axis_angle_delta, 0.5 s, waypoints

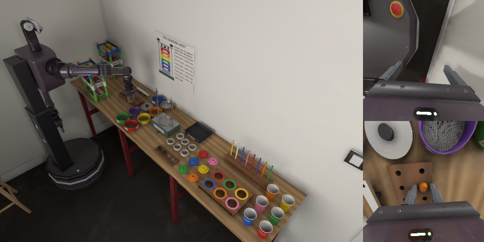R 499 -385 822, 0 0 -100, -99 14 0, 34. L 74 293 393, 0 0 -100, 0 100 0, 110. Base. Camera -569 -1814 2101, 58 48 -66, 63 -78 0

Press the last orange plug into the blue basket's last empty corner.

right position: 0.0 -0.1 -0.2; rotation: -0.22 -0.96 -0.17 0.2; gripper: 0.0
left position: 0.0 0.0 0.0
base: 0.0 0.0 0.0
